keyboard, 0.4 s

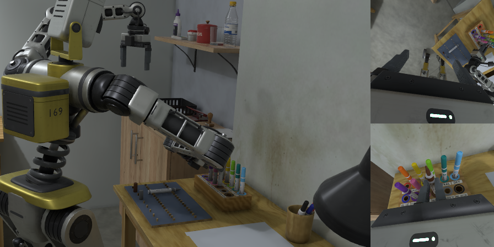R 152 523 1550, 80 51 33, 38 0 -92, 14. L -184 200 1764, 0 100 0, 81 0 -58, 110. Base. Camera 1400, 1 23 97, 100 -6 0

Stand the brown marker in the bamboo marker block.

R> f34 x14
